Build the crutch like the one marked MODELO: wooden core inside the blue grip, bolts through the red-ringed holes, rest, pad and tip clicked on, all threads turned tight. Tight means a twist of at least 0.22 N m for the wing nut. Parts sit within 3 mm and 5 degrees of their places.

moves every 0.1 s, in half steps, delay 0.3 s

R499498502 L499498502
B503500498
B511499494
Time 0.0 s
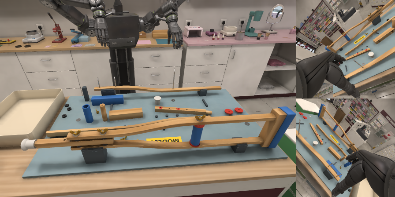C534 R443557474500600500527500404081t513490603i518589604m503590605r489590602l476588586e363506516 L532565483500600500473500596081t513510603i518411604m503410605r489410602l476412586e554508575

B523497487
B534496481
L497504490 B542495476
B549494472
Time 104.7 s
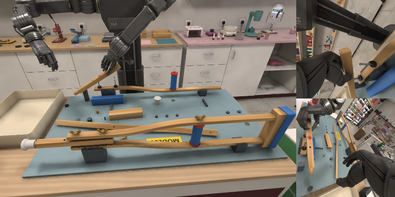C534 R390571425500600500576500435042t513512605i520566605m506567605r492534555l482533550e337518504 L445591450451587493515500401016t514474604i519446605m504446605r490454600l476448592e519505459

hold
Lt501473488m500508496
L501498503
hold
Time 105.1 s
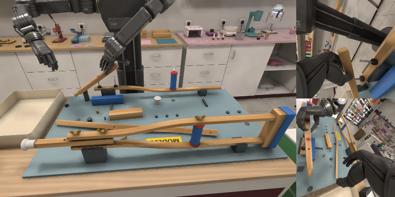C534 R390571425500600500576500435042t513512605i520566605m506567605r492534555l482533550e337518504 L443591451450587496508500400016t516474604i519445606m504446605r490454600l476448592e516508459

L501498503501502504500e509516499
L503500503499504508500t501472487i498519492m500509496e520526499
L505500504500504513500
L506502502499504515500
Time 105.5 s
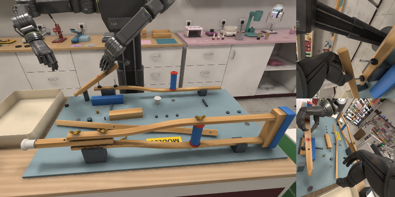C534 R390571425500600500576500435042t513512605i520566605m506567605r492534555l482533550e337518504 L443591451450587496508500400016t515474604i519445606m503446605r490454600l476448592e516508459

L503500503499504515500t501471487i498520492e523532500
L503500503497506514500t501470485i499521491
L503500503497506514500
L503500503498506516500e522530504
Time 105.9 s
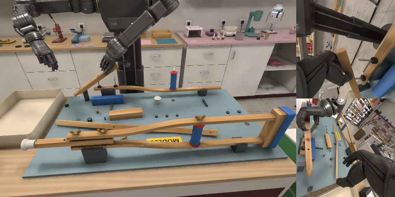C534 R390571425500600500576500435042t513512605i520566605m506567605r492534555l482533550e337518504 L443591451444583497506500400016t515474604i518445605m503446605r490454600l476448592e519511458

L503502503498506516500t501469485m501510495
L505502504499506515500
L504504506499506515500
L502502505499506515500
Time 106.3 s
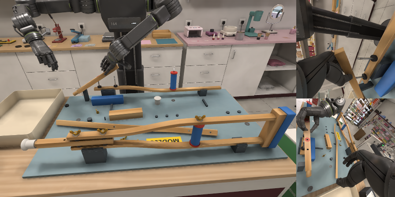C534 R390571425500600500576500435042t513512605i520566605m506567605r492534555l482533550e337518504 L443591451437578497503499400015t513474603i522446605m503447605r490454600l476448592e523516459

L502500505499506515500t504471486
L502500505499506515500
L502500505499508515500
L502502505499508515500t505470486i494521491
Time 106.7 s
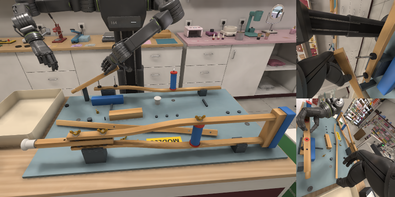C534 R390571425500600500576500435042t513512605i520566605m506567605r492534555l482533550e337516504 L443592451431572498501498400015t512474603i522446605m503446605r490454600l476448592e526519459

L502502505499508515500
L502502505499506515500t505470485i496522490r500501500
L502500505499506515500t504468483m501510495
L503500503499506515500t502466482i501524490
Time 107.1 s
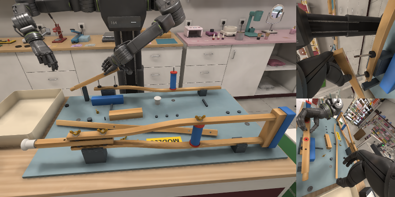C534 R390571424500600500576500435042t513512605i520566605m506567605r492534555l482533550e337516504 L443592451425567500498497400015t513473603i518445605m503446605r490454600l476448592e528523460

L503500503497506514500t502465481i500524489r500499501
L502502505497506514500r500498501
L502502505497506514500t504469483m500503499r500497501
L502502505499506515500t504471485i500525489
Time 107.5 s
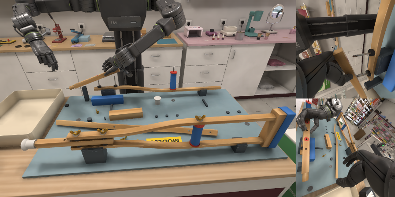C534 R390571425500600500576500435042t513512605i520566605m506567605r492534555l482533550e337516504 L443592451420560502495496400013t514473603i520445605m504449603r490455600l476448592e530526461

L502502505499506515500t503472486m500502500r500499500
L502500505500504513500r500502499
L502500505499504508500t503473487m500500501
Lt504475489i498521492m500499501
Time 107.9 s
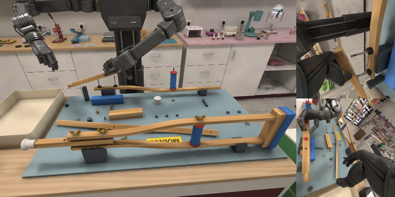C534 R390571425500600500576500435042t513512605i520566605m506567605r492534555l482533550e337516504 L443592451416554503493494400011t514472603i517444606m503453602r490452602l476448592e531529461

Lt504477490i498520492
Lt504479492i498519493m500499500r500499501
Lt504480492m500498500
Lt504481493i498520492
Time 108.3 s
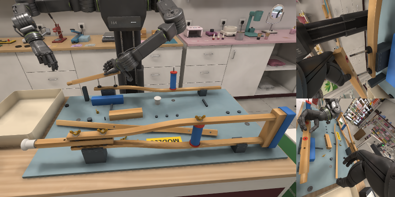C534 R390571425500600500576500435042t513512605i520566605m506567605r492534555l482533550e337516504 L443593451413550504492494401011t512472603i519444606m503453603r490454601l476448592e532531462

L500498506503502503500t504482493i498519493m501500500r500499500
L500498506507502505500t505476490i499522491m500502499
L501498504511502506500t505471486i499524489m500504498
L501498504512502507500t505469484i498526488m500504498r500502499
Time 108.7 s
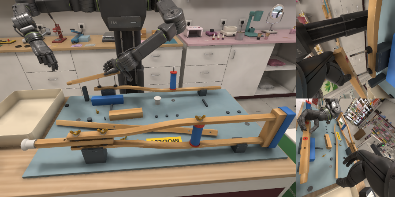C534 R390571425500600500576500435042t513512605i520566605m506567605r492534555l482533550e337516504 L443593451413550504491494401012t512473603i518444606m503451603r490453602l476448592e532531462

L502500505512502507500t507468484i495528488m500505499r500503499l500502500
L502500505512500507500t510470485i494528487l500503500
L502500505512500507500t510472487i496528488
L502498505514502507500t508476490i497523491m501501500
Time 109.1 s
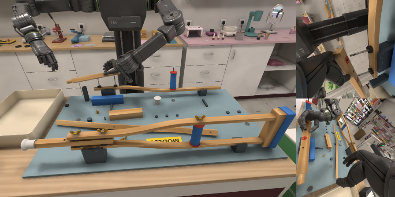C534 R390571424500600500576500435042t513512605i520566605m506567605r492534555l482533550e337516504 L443592451412547507491499400009t509471602i522445605m503454602r490453601l476449592e531534462

L502498505514502507500t507481494i498519493m500498501
L501498504514502507500t504487496i500515495m500495502r500499501
L501498504512502507500t501491498i502512497r500498501
L501498504512502507500t500493498i501510497m500496501
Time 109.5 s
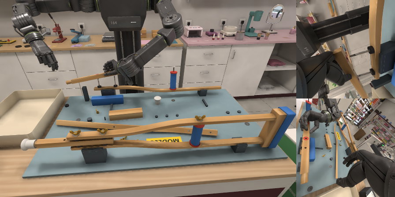C534 R390571425500600500576500435042t513512605i520566605m506567605r492534555l482533550e337516504 L443592451410543510491506401010t514473604i515444606m504457602r490455600l476451592e530537463

L501500504512500507500t499493498m500498501
L501500504514500507500t499489497i500512496
L500498506512502507500t501482494i499514495m500502499r500501500e477506498
L500498506511502506500t503472489i499519493m500505498r500502499e470482489
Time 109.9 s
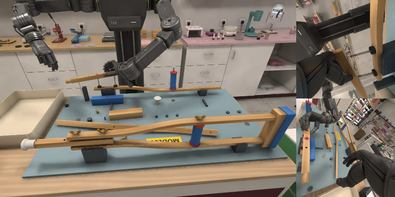C534 R390571425500600500576500435042t513512605i520566605m506567605r492534555l482533550e337516504 L443592451409538514491513401015t514475604i518445606m503451604r490454601l476451592e528540464

L501498504t505468486i499521491m500506497e469468485
Lt506468485i499522491r500502499e478476490
L501498504502500501500t507471487i497521491m500502499r500501500
Lt508479492i494519493m500499501
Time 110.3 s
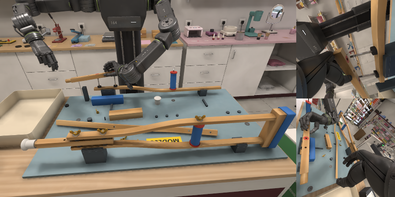C534 R390571424500600500576500435042t513512605i520566605m506567605r492534555l482533550e337516504 L443592451407534516490520402012t511474604i519446606m503454603r490455601l476451592e526541464

Lt511488496i492517494m500498501r500499501
L502498505t510491498i499514496m500497502
Lt507493499i499512497m500496502
Lt503494499i500509498
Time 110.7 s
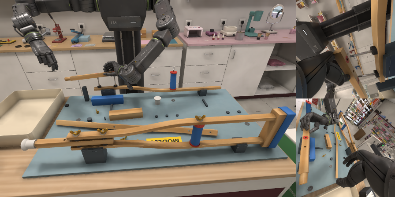C534 R390571425500600500576500435042t513512605i520566605m506567605r492534555l482533550e337516504 L443592451407534516491521403010t509472603i517444606m503455602r490456601l476451592e524538463

L502494505500500500500t500495499i500506499
L504476506503496499500t499497499i500501499m500501499
L509450505508488496500t499499500i500499500l500499500
L517418506515480495500t500500499i500498500m500500499r500498500l500498500
